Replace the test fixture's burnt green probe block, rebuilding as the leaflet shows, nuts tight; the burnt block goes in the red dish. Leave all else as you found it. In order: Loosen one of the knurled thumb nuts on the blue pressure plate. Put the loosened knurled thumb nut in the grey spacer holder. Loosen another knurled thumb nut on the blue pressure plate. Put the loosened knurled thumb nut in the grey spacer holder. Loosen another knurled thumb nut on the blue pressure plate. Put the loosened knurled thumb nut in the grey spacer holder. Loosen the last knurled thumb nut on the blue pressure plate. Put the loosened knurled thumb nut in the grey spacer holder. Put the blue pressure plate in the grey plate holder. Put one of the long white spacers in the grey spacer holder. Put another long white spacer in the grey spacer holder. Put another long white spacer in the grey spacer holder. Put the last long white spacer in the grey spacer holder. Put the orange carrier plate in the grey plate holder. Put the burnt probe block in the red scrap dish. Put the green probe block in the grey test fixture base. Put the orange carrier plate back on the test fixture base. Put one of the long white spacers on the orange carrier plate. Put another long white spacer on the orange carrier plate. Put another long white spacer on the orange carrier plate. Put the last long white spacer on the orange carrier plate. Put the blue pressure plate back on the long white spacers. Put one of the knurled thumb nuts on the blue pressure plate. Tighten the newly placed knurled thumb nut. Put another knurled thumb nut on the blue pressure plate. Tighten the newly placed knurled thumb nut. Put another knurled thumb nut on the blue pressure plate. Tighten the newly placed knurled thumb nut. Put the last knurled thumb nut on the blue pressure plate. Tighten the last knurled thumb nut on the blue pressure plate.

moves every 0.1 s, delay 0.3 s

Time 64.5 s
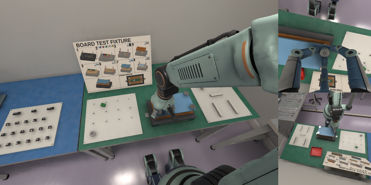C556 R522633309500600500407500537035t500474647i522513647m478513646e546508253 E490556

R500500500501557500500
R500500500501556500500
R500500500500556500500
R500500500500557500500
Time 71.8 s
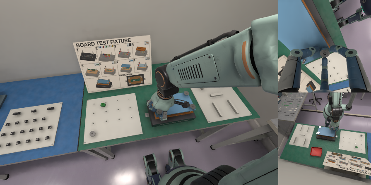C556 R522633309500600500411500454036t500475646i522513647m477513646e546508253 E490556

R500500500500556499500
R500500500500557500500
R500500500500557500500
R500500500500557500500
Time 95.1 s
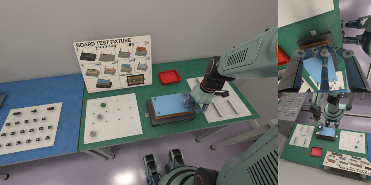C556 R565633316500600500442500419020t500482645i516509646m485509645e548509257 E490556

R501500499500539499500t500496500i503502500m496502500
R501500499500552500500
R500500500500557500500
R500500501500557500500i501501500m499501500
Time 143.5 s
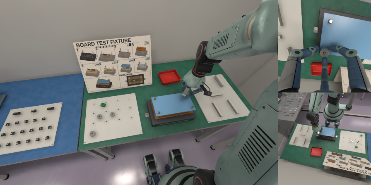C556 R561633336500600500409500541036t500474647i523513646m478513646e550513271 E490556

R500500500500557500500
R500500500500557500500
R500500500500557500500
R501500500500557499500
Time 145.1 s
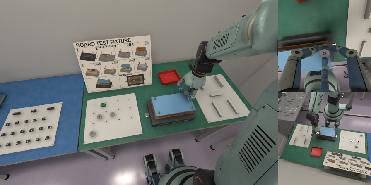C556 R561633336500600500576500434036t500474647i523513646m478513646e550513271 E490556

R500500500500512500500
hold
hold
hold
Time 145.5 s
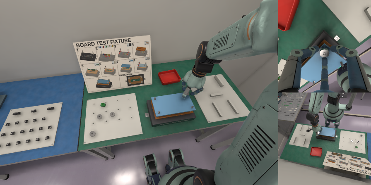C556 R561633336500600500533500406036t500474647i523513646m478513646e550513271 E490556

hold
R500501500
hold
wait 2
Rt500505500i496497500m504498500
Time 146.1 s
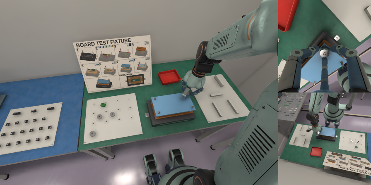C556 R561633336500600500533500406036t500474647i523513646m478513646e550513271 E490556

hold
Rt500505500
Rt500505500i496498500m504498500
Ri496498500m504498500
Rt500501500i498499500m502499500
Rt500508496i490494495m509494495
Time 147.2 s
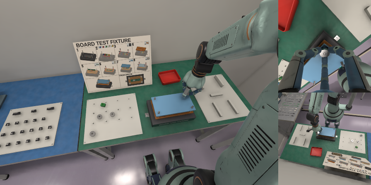C556 R561633336500600500533500406021t500482646i516509646m484510646e550514271 E490556

R500499500500447500500
R500499500500442500500
R500499499500441501500
R500499499500440501500
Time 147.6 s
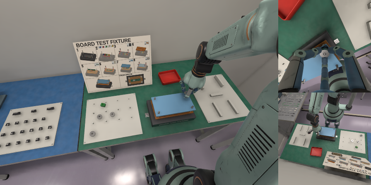C556 R561633336500600500573500432020t500483646i516509646m484510646e550514271 E490556

R501499500500441501500
R501499500500441500500
R501499500500441500500
R501499500500441501500
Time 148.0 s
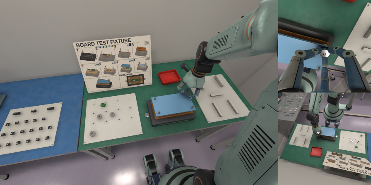C556 R561633336500600500600500503020t500482646i516509646m484510646e550513271 E490556

R501499500500441501500
R501499500500440500500
R501499500500440500500
R501499500500441501500
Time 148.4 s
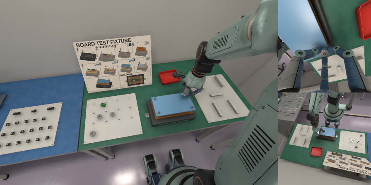C556 R561633336500600500551500586020t500482646i516509646m484509645e550513271 E490556

R501499500500441501500
R501499500500440500500i477486485m522485485
R501499501500440500500
R501499501500440500500
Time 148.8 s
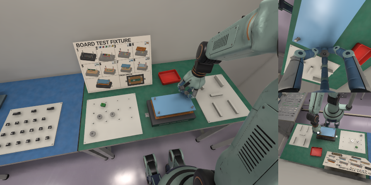C556 R561633336500600500465500594020t500482646i516509646m484510645e550513271 E490556

R501499501500440501500
R501499501500441501500
R501499501501442500500
R500499501501441500500
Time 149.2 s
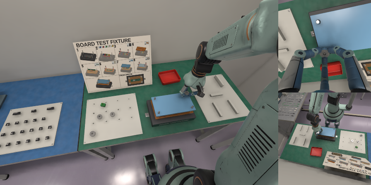C556 R561633336500600499404500530020t500482646i516509646m484509645e550514271 E490556

R500499501500440500500
R500499501500441500500
R500499501500454501500
R500499501500477500500
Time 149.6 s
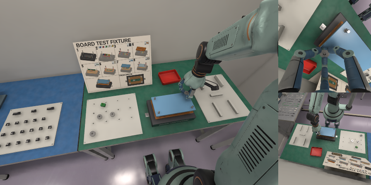C556 R561633336500600500417500445020t500482646i516509646m484509645e550513271 E490556

hold
hold
R500499500500501500500t500515493i482488489m518489489
R500499500500504500500t500505498i494496497m506496497
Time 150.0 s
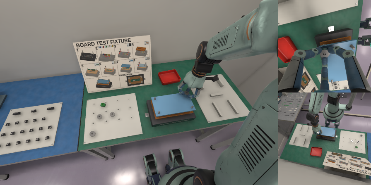C556 R561633336500600500447500415020t500483646i516509646m484509645e550513271 E490556

R500499500500513500500t500499500i501501500m499500500
R500499500500523500500t500497500i503502500m497501500
R500500500500538500500t500496500i503502500m496502500
R500500500500550500500m497501500
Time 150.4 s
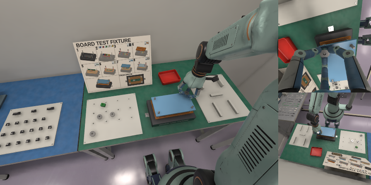C556 R561633336500600500440500420023t500481646i517510646m483510646e550513271 E490556

R500500500500556500500t500497500i502501500
R500500500500558499500t500497500i502501500
R500500500500557499500m499501500
R500500500500556500500
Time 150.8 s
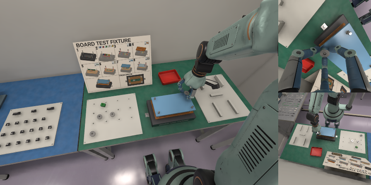C556 R561633336500600500406500466030t500478646i520511646m480512646e550513271 E490556

R500500500500557500500i501501501m498501501
R500500500500557500500t500499501
R500500500500557500500
R500500500500558500500t500499500
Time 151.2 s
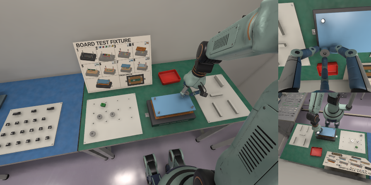C556 R561633336500600500413500549033t500475646i521512646m479513646e550513271 E490556

R500500500500557500500
R500500500500556500500
R500500500499557500500
R500500500499558499500
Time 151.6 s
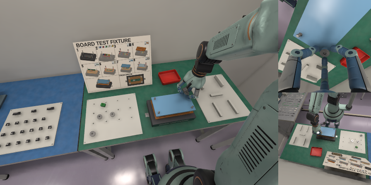C556 R561633336500600500492500600036t500474647i522513647m477513647e550513271 E490556

R500500500500557499500
R500500500501556500500
R500500500500556500500
R500500500500557499500
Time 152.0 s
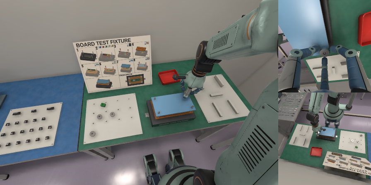C556 R561633336500600499563500578036t500474646i522513647m477513647e550513271 E490556

R500500500500558499500
R500500500500558500500
R500500500500556500500
R500500500500556499500
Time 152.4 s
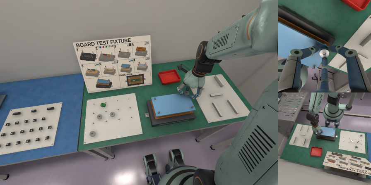C556 R561633336500600500600500503036t500474646i522513647m477513647e550513271 E490556

R500500500500557499500
R500500500500553499500
R500500500500533500500
R500500500500511500500
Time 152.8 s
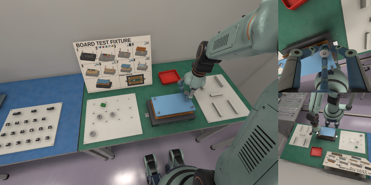C556 R561633336500600500560500420036t500474646i522513647m477513647e550513271 E490556

hold
hold
Rt500504500i495497500m505497500
hold
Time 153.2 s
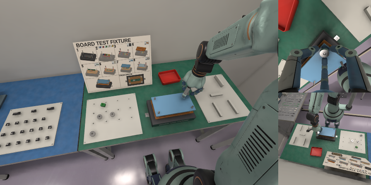C556 R562633336500600500533500406036t500474646i522513647m477513647e550513271 E490556

Rt500504500i495497499
Rt500504500i496497499m505497499
Rt500504501i497498500m504498500
Rt500502500i499500500m501499500
Rt500507497i490494495m511494495
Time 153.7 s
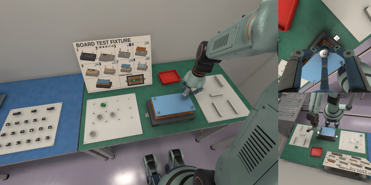C556 R562633336500600500533500406026t500478646i518510647m482511647e550513271 E490556

Rt500515492i480489488m520488487
R500501500500496500500t500519489i475485483m526485482
R500500500500475500500i475486483m526485482
R500499500500453500500t500518490
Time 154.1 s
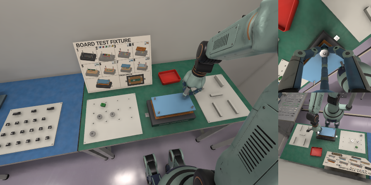C556 R562633336500600500533500406021t500481646i516509646m483509647e550513271 E490556

R500499500500444501500
R500499500500441501500i476488484
R500499500500440501500
R500499499500440500500
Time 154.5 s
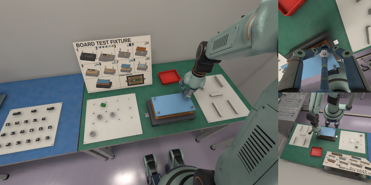C556 R562633336500600500580500440020t500482645i515508646m484509646e550513271 E490556

R500499499500441500500
R500499499500440501500
R500499499500440501500
R501499499500441501500
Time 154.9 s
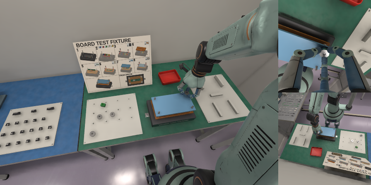C556 R561633336501600500597499524020t500481645i515508645m484509646e550513271 E490556

R501499500500440500500
R501499500500441500500
R501499500500441501500
R501499500500441501500i475489484
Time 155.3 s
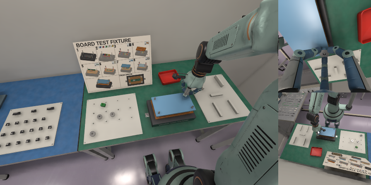C556 R561633336500600500540500592020t500481646i515508645m484509646e550513271 E490556

R501499500500442500500
R501499500500441500500
R501499500500440500500
R501499501500441500500
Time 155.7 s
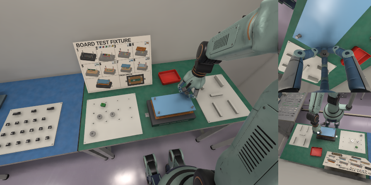C556 R561633336500600500464500593020t500481645i515508646m484509646e550513271 E490556

R501499501500441500500
R501499501500441500500
R501499501500441500500
R501499501500441500500
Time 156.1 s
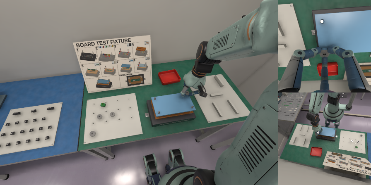C556 R561633336500600500402500519020t500482645i515508646m484509646e550513271 E490556

R500499501500441501500
R500499501500445501500
R500499501500466500500
R500499501500487500500
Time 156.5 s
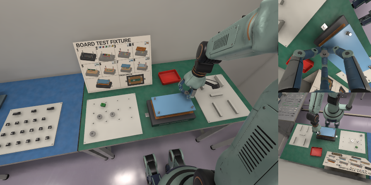C556 R561633336500600500417500444020t500482645i515508646m484509646e550513271 E490556

Ri475489484
hold
Rt500514493i480492489m520489488
R500499501501502500500t500505498i493497497m507496497
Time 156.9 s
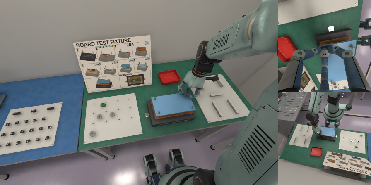C556 R562633336500600499447499415020t500482645i515508646m484509646e550513271 E490556

R499499501501504500500t500499500i501500500m499500500
R499499500500513500500t500497500i502501500m497501500
R500500500500523499500t500495500i503502500m496501500
R500500500500538499500m497501500
R500500500500551500500t500499500
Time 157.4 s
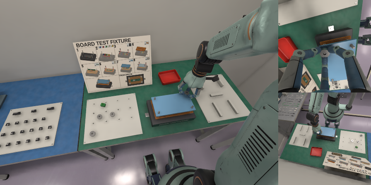C556 R561632336500600500443500418024t500480646i517509646m483511647e550513271 E490556

R500500500500556500500i502501500m498501500
R500500500500556500500t500499500i502501500m498501500
R500500500500557500500t500498501i502502500
R500500500499558500500m499501500
